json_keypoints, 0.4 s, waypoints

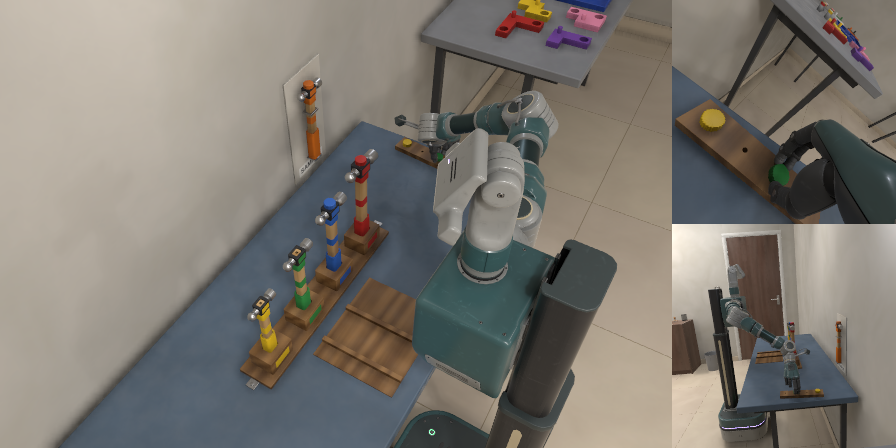R 439 -667 31, 1 -4 -100, 6 -100 4, 20, tips 16 31 123, 23 66 125, 7 67 125, -10 41 57, -22 42 51. Base. Camera -132 639 1304, 40 -54 -74, -83 -55 -4
{"arm": {"points": [437.1, -662.1, 151.3, 437.4, -647.1, 30.5, 439.8, -687.3, 32.3], "thumb": [15.9, 30.8, 123.4], "index": [23.2, 65.7, 124.7], "middle": [6.6, 66.6, 124.9], "ring": [-10.2, 41.4, 56.6], "little": [-21.8, 41.8, 51.4]}, "base": [0.0, 0.0, 0.000]}

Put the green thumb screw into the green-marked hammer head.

{"arm": {"points": [437.6, -661.4, 163.6, 438.4, -653.5, 43.2, 440.0, -679.2, 44.3], "thumb": [15.9, 38.9, 121.3], "index": [22.7, 62.5, 123.8], "middle": [6.5, 61.4, 122.6], "ring": [-10.1, 43.3, 55.6], "little": [-21.4, 41.5, 51.5]}, "base": [-0.1, -0.1, 0.000]}
